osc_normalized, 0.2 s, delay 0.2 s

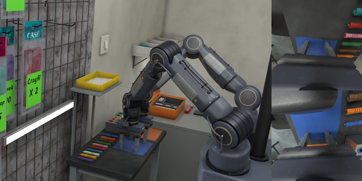R 503 -81 14, 0 5 -100, 100 3 0, 56. L 499 30 14, 0 -5 -100, 100 4 0, 56. Base. Camera -66 1416 713, 36 -89 -28, -91 -40 10

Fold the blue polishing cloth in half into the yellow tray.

[0.001, -0.001, -0.006, 0.000, 0.000, 0.000, 0.04, 0.000, 0.005, -0.006, 0.000, 0.000, 0.000, 0.04, 0.000, 0.000, 0.000]
